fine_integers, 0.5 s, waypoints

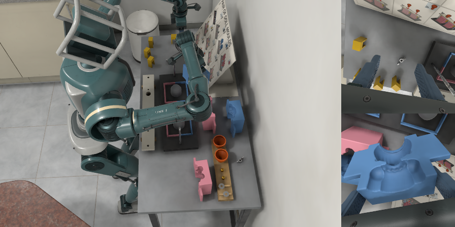R 444 24 226, 26 -3 -97, -29 95 -10, 104. L 444 318 182, 0 0 -100, -16 -99 0, 62. Base. Camera 149 -899 1378, 9 54 -84, 97 -24 -5
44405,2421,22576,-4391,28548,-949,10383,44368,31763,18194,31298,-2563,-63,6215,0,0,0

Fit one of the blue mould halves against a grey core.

38061,8330,18155,2419,27619,-433,9384,44342,31737,18224,31298,-2561,-48,6215,-18,15,-1
